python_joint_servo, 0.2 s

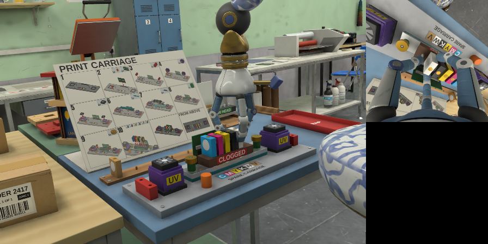R joints -8 21 19 124 -11 36 -56, 397 151 71, 0 0 -100, 0 100 0, 35, tips 0 -17 147, 26 15 147, -25 14 147. Torso joints 517. Base. Camera -181 703 304, 80 -55 -24, -59 -81 -8
arm.servo_j([-0.137, 0.369, 0.324, 2.170, -0.196, 0.624, -0.971])
arm.gripper.move(0.035)
arm.move_thumb(0.000, -0.017, 0.147)
arm.move_index(0.026, 0.015, 0.147)
arm.move_middle(-0.025, 0.014, 0.147)
torso.move(0.517)
base.move(0.000, 0.000, 0.000)

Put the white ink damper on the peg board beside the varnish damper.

arm.gripper.move(0.032)
arm.move_thumb(0.000, -0.012, 0.147)
arm.move_index(0.026, 0.015, 0.146)
arm.move_middle(-0.026, 0.015, 0.147)
